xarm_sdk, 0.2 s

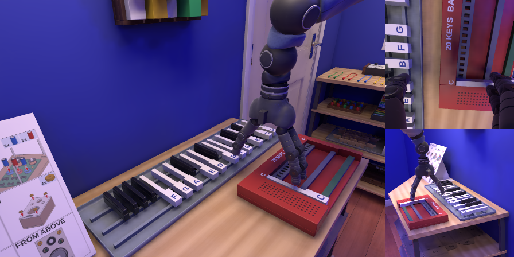R 718 -157 74, 0 0 -100, -100 -5 0, 152, tips 0 -92 176, 15 90 178, -15 88 179. Base. Camera 442 356 438, 66 -61 -43, -69 -72 -3
arm.set_servo_cartesian([717.8, -156.9, 74.1, 180.0, 0.2, -87.1])
arm.set_gripper_position(850)
arm.move_thumb(0.0, -92.4, 176.4)
arm.move_index(15.2, 90.4, 178.0)
arm.move_middle(-15.2, 88.5, 179.4)
base.move(0.0, 0.0, 0.0)

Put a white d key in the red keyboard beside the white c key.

arm.set_servo_cartesian([745.8, -144.3, 79.8, 180.3, -0.1, -87.1])
arm.move_thumb(0.0, -92.4, 176.5)
arm.move_index(15.2, 90.2, 178.1)
arm.move_middle(-15.2, 89.6, 178.8)
base.move(0.0, -0.1, 0.0)
